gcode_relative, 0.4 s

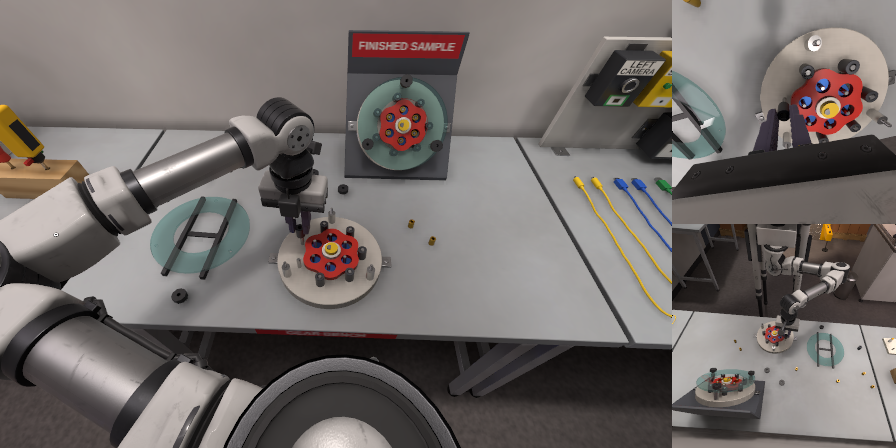R 626 94 79, 0 0 -100, -10 -100 0, 17. Base. Head 3 50. Camera 247 4 549, 64 3 -77, 5 -100 0

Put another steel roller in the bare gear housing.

G91 G1 X-0.1 Y-0.4 Z-9.6 A0.0 B0.0 C0.0 S0.0
